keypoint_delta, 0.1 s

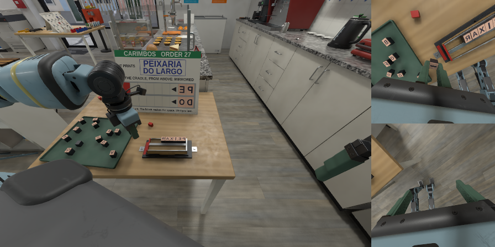R 308 225 70, 0 100 0, 91 0 -41, 110. L -192 348 294, 0 100 1, 70 1 -72, 19. Base. Camera 439, 0 71 70, 100 0 0

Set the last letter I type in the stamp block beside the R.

R500500500 L539499503486501497516501502 B500500500
